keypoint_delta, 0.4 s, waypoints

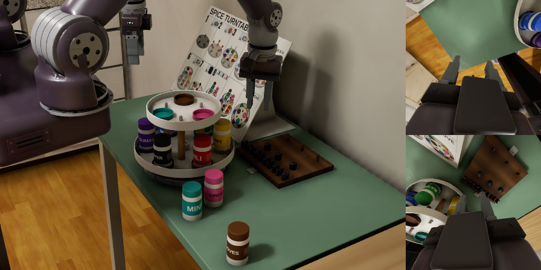R 140 550 1159, -1 100 0, 96 1 -26, 31. L -182 503 1368, 1 100 0, -8 0 -100, 60. Base. Camera 704, 0 48 88, 100 0 0

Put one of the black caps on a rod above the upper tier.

R533593514502500501499499492 L501500500499500500499500500 B500500500
